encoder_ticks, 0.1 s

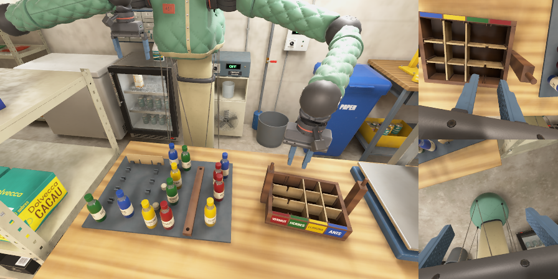R joints 79 44 -75 140 -90 101 -85, 488 -95 398, 0 0 -100, 0 -100 0, 110. L joints 63 63 -71 89 78 -84 12, 802 541 207, 1 0 -100, -21 -98 -1, 30. Torso joints 919. Base. Camera 1276 360 643, -77 -14 -62, -18 98 -1
2945,2545,1193,3636,1021,3194,1079,110,2768,2767,1240,3061,2930,1095,2187,30,919,0,0,2048

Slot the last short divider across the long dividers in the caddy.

2945,2545,1193,3636,1021,3194,1079,110,2779,2754,1246,3113,2930,1062,2173,30,919,0,0,2048
